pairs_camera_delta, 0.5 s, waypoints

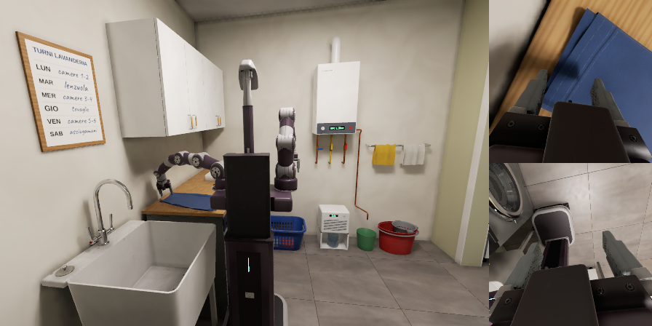R 322 53 1529, 4 98 20, 99 -1 -16, 94. L -614 241 1729, 3 79 61, 98 -14 12, 68. Base. Camera 1484, -3 -98 -19

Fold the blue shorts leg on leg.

R: position x=+0 y=+0 z=+0 | L: position x=-5 y=-3 z=+10 rotation rx=+5.0 ry=-7.7 rz=-2.9 grip=-3 | base forward=+0 left=+0 turn_left=+0.0
